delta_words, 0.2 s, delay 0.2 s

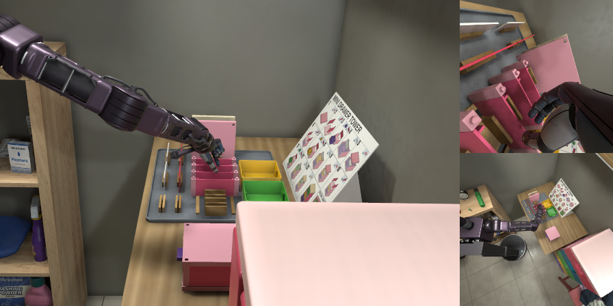R -12 661 1338, 43 90 11, -5 -10 99, 18, tips 13 24 104, 20 55 105, 5 55 105, -8 34 55, -18 33 50. Base. Camera 1525, 2 42 91, 100 -5 0

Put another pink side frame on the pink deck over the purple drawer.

R left 1 down 28 open 1t500501500r500500500l499500499 B500500500
